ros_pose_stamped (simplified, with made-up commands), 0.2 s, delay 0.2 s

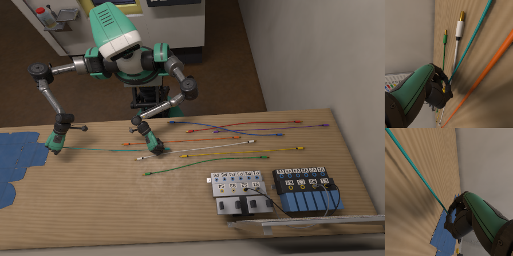R 598 -402 70, -1 -69 -73, 100 -1 0, 0, tips 17 39 107, 19 52 109, 6 46 63, -10 43 55, -22 42 51. L 606 196 19, 2 68 -73, -100 2 0, 0, tips 17 -45 106, 18 -59 108, 6 -44 65, -10 -41 58, -22 -41 53. Base. Camera 976 395 1003, -45 -3 -89, 3 100 -5
right_pose: {position: {x: 0.5982, y: -0.4019, z: 0.0696}, orientation: {x: 0.660, y: 0.654, z: -0.264, w: 0.259}}
right_gripper: {position: 0.0000}
right_thumb: {thumb_x: 0.0170, thumb_y: 0.0388, thumb_z: 0.1068}
right_index: {index_x: 0.0189, index_y: 0.0523, index_z: 0.1087}
right_middle: {middle_x: 0.0064, middle_y: 0.0456, middle_z: 0.0626}
right_ring: {ring_x: -0.0103, ring_y: 0.0435, ring_z: 0.0554}
right_little: {little_x: -0.0225, little_y: 0.0425, little_z: 0.0510}
left_pose: {position: {x: 0.6058, y: 0.1958, z: 0.0191}, orientation: {x: -0.652, y: 0.663, z: 0.256, w: 0.264}}
left_gripper: {position: 0.0000}
left_thumb: {thumb_x: 0.0174, thumb_y: -0.0452, thumb_z: 0.1060}
left_index: {index_x: 0.0183, index_y: -0.0586, index_z: 0.1076}
left_middle: {middle_x: 0.0064, middle_y: -0.0440, middle_z: 0.0650}
left_ring: {ring_x: -0.0097, ring_y: -0.0410, ring_z: 0.0580}
left_little: {little_x: -0.0215, little_y: -0.0408, little_z: 0.0529}
base: {forward: 0.0000, left: 0.0000, turn_left: 0.000}

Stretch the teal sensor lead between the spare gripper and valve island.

right_pose: {position: {x: 0.5833, y: -0.3906, z: 0.1110}, orientation: {x: 0.702, y: 0.623, z: -0.250, w: 0.237}}
right_thumb: {thumb_x: 0.0190, thumb_y: 0.0509, thumb_z: 0.0999}
right_index: {index_x: 0.0219, index_y: 0.0413, index_z: 0.1007}
right_middle: {middle_x: 0.0064, middle_y: 0.0455, middle_z: 0.0627}
right_ring: {ring_x: -0.0098, ring_y: 0.0432, ring_z: 0.0555}
right_little: {little_x: -0.0221, little_y: 0.0424, little_z: 0.0511}
left_pose: {position: {x: 0.5902, y: 0.1840, z: 0.0956}, orientation: {x: -0.696, y: 0.632, z: 0.241, w: 0.241}}
left_gripper: {position: 0.0001}
left_thumb: {thumb_x: 0.0214, thumb_y: -0.0648, thumb_z: 0.0900}
left_index: {index_x: 0.0231, index_y: -0.0383, index_z: 0.0936}
left_middle: {middle_x: 0.0064, middle_y: -0.0445, middle_z: 0.0630}
left_ring: {ring_x: -0.0106, ring_y: -0.0423, ring_z: 0.0562}
left_little: {little_x: -0.0215, little_y: -0.0417, little_z: 0.0512}
base: {forward: 0.0001, left: -0.0002, turn_left: 0.000}
